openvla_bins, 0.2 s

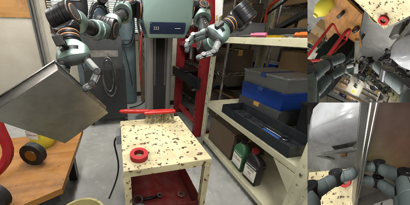R -190 -27 452, 29 94 -15, -96 29 -8, 0, tips 0 -11 130, 12 7 132, -12 6 131. L 145 -185 614, -79 61 -5, 55 68 -48, 45, tips 0 32 145, 12 -30 147, -12 -30 147. Camera 412, 1 -93 -37

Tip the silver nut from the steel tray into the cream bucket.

125 122 109 116 153 120 0 128 128 128 128 128 128 128 128 128 128 128 128 128 128 128 91 128 128 128 128 128 128 128 128 128
